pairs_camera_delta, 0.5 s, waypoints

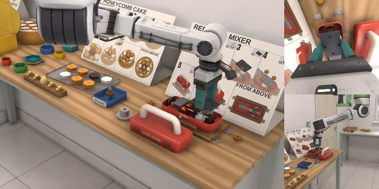R 209 23 1272, -3 88 48, -65 35 -68, 57. Base. Camera 722, 3 -88 -48

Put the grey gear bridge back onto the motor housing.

position x=+0 y=+14 z=+5 rotation rx=+0.0 ry=-0.3 rz=-0.4 grip=-10 | base forward=+0 left=+0 turn_left=+0.0
